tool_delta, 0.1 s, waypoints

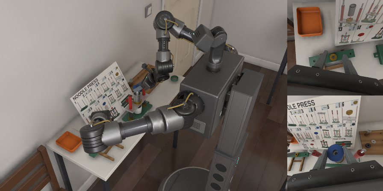R -43 1104 1342, -67 70 25, 35 0 94, 49. L -249 1236 1075, -29 88 38, 79 0 61, 48. Base. Camera 1322, 0 66 75, 100 1 0

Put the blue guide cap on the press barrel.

R492500508500500500489 L500500500 B500500501
